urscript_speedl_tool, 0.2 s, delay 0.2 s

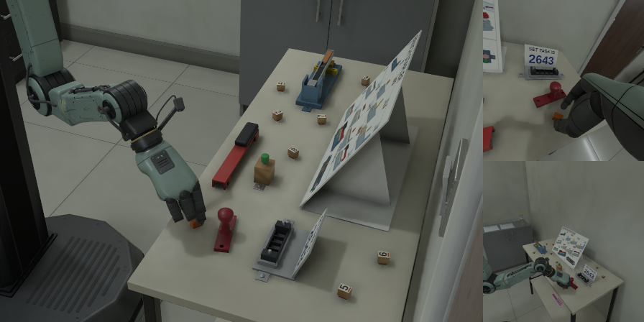R -82 871 994, 24 97 10, 49 -3 -87, 14, tips 20 33 149, 20 80 150, 8 52 90, -13 48 79. Base. Camera 911, 1 60 80, 100 -2 0

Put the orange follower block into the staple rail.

speedl(in_tool([-0.006, 0.005, 0.022, 0.00, 0.00, 0.00]), a=5)
rq_move(225)
set_thumb([0.000, 0.000, 0.000])
set_index([0.000, 0.000, 0.000])
set_middle([0.000, 0.000, 0.000])
set_ring([0.000, 0.000, 0.000])
set_base([0.000, 0.000, 0.00])
